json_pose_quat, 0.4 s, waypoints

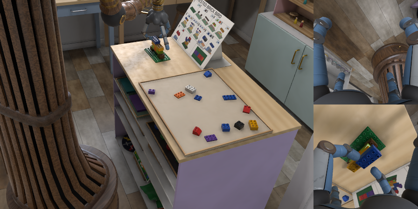R 728 -162 874, 0 0 -100, 81 -59 0, 43, tips 0 -32 162, 139 0 163, 0 31 162, -142 0 161. L 429 493 640, 0 0 -100, 85 -53 0, 195, tips 0 110 179, 110 0 179, 0 -110 179, -110 0 179. Base. Camera -848 -930 1787, 71 33 -62, 46 -89 5
{"right": {"position": [0.728, -0.162, 0.874], "rotation": [0.000, -0.892, -0.451, -0.001], "gripper": 0.043, "thumb": [0.000, -0.032, 0.162], "index": [0.139, 0.000, 0.163], "middle": [0.000, 0.031, 0.162], "ring": [-0.142, 0.000, 0.161]}, "left": {"position": [0.429, 0.493, 0.640], "rotation": [0.000, -0.875, -0.484, 0.001], "gripper": 0.195, "thumb": [0.000, 0.110, 0.179], "index": [0.110, 0.000, 0.179], "middle": [0.000, -0.110, 0.179], "ring": [-0.110, 0.000, 0.179]}, "base": [0.000, 0.000, 0.000]}

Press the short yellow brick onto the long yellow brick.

{"right": {"position": [0.711, -0.193, 0.915], "rotation": [-0.001, -0.899, -0.438, -0.001], "gripper": 0.046, "thumb": [0.000, -0.033, 0.162], "index": [0.145, 0.000, 0.158], "middle": [0.000, 0.033, 0.162], "ring": [-0.146, 0.000, 0.158]}, "left": {"rotation": [0.001, -0.875, -0.484, 0.000]}}
